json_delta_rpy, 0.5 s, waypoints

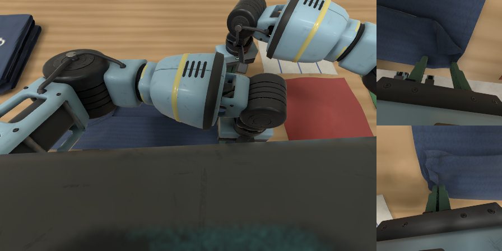R 551 -159 836, 1 -1 -100, -17 99 -2, 2. L 313 -135 848, 0 0 -100, -9 -100 0, 51. Base. Head -3 66. Camera 168 -3 1300, 41 -2 -91, -5 -100 0

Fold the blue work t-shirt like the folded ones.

{"right": {"position": {"x": -0.7, "y": 0.7, "z": -3.9}, "rotation": {"roll": 0.1, "pitch": 0.1, "yaw": 0.0}, "grip": 0.00}, "left": {"position": {"x": -0.2, "y": -0.5, "z": -8.3}, "rotation": {"roll": 0.0, "pitch": -0.1, "yaw": 0.0}}, "base": {"forward": 0.1, "left": 0.2, "turn_left": 0.0}}
